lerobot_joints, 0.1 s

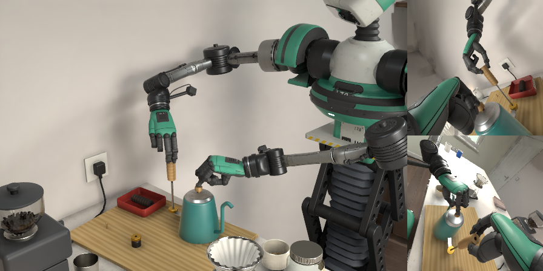R joints 48 76 -50 96 109 -62 -48, 455 -332 227, 0 4 -100, 54 84 3, 17, tips 15 31 124, 23 64 126, 6 63 125, -10 43 56, -22 42 51. L joints 75 10 -112 94 -24 -42 110, 440 -219 172, 44 -48 -76, -51 56 -65, 0, tips 21 -44 80, 17 -51 125, 6 -44 75, -10 -40 66, -22 -39 60. Torso joints 460. Base. Camera 1292 697 811, -64 -68 -37, -72 69 -1
{"right_j1.pos": 47.5, "right_j2.pos": 76.2, "right_j3.pos": -50.0, "right_j4.pos": 95.8, "right_j5.pos": 109.3, "right_j6.pos": -62.1, "right_j7.pos": -48.1, "right_grip.pos": 18, "right_thumb_x.pos": 14.8, "right_thumb_y.pos": 31.0, "right_thumb_z.pos": 124.0, "right_index_x.pos": 23.4, "right_index_y.pos": 63.6, "right_index_z.pos": 125.6, "right_middle_x.pos": 6.0, "right_middle_y.pos": 62.9, "right_middle_z.pos": 125.1, "right_ring_x.pos": -10.5, "right_ring_y.pos": 42.6, "right_ring_z.pos": 56.0, "right_little_x.pos": -22.1, "right_little_y.pos": 41.9, "right_little_z.pos": 50.6, "left_j1.pos": 74.6, "left_j2.pos": 9.5, "left_j3.pos": -112.0, "left_j4.pos": 93.7, "left_j5.pos": -24.2, "left_j6.pos": -42.3, "left_j7.pos": 109.6, "left_grip.pos": 0, "left_thumb_x.pos": 20.9, "left_thumb_y.pos": -44.0, "left_thumb_z.pos": 80.3, "left_index_x.pos": 16.7, "left_index_y.pos": -50.7, "left_index_z.pos": 125.3, "left_middle_x.pos": 6.1, "left_middle_y.pos": -43.5, "left_middle_z.pos": 74.6, "left_ring_x.pos": -10.2, "left_ring_y.pos": -39.9, "left_ring_z.pos": 66.4, "left_little_x.pos": -22.4, "left_little_y.pos": -39.0, "left_little_z.pos": 59.7, "t1.pos": 459.9, "forward.pos": 0.0, "left.pos": 0.0, "turn_left.pos": 0.0}

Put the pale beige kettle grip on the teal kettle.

{"right_j1.pos": 47.2, "right_j2.pos": 75.9, "right_j3.pos": -50.1, "right_j4.pos": 95.3, "right_j5.pos": 109.2, "right_j6.pos": -61.9, "right_j7.pos": -48.5, "right_grip.pos": 3, "right_thumb_x.pos": 16.4, "right_thumb_y.pos": 43.8, "right_thumb_z.pos": 120.4, "right_index_x.pos": 22.4, "right_index_y.pos": 55.9, "right_index_z.pos": 123.3, "right_middle_x.pos": 5.9, "right_middle_y.pos": 57.5, "right_middle_z.pos": 123.1, "right_ring_x.pos": -10.2, "right_ring_y.pos": 42.5, "right_ring_z.pos": 56.2, "right_little_x.pos": -21.6, "right_little_y.pos": 41.9, "right_little_z.pos": 50.5, "left_j1.pos": 74.2, "left_j2.pos": 9.2, "left_j3.pos": -112.3, "left_j4.pos": 92.8, "left_j5.pos": -24.2, "left_j6.pos": -41.9, "left_j7.pos": 109.7, "left_grip.pos": 0, "left_thumb_x.pos": 21.2, "left_thumb_y.pos": -44.6, "left_thumb_z.pos": 79.8, "left_index_x.pos": 16.7, "left_index_y.pos": -47.9, "left_index_z.pos": 123.3, "left_middle_x.pos": 6.1, "left_middle_y.pos": -43.4, "left_middle_z.pos": 75.1, "left_ring_x.pos": -10.1, "left_ring_y.pos": -39.9, "left_ring_z.pos": 67.1, "left_little_x.pos": -22.5, "left_little_y.pos": -38.8, "left_little_z.pos": 59.2, "t1.pos": 459.7, "forward.pos": -0.1, "left.pos": 0.1, "turn_left.pos": 0.0}
